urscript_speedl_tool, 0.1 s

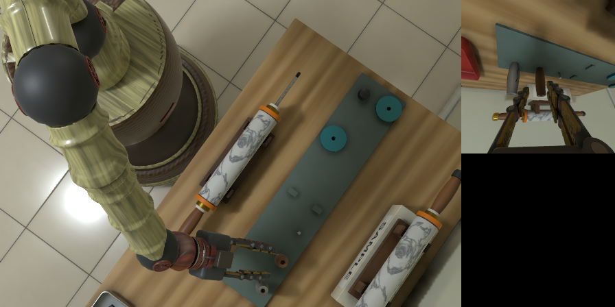R 65 1253 -122, 75 64 -15, 20 0 98, 42. Base. Camera 1352, -1 100 9, 100 1 0

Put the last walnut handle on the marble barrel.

speedl(in_tool([0.007, 0.000, 0.011, 0.00, 0.00, 0.00]), a=5)
rq_move(173)
set_base([0.000, 0.000, 0.00])
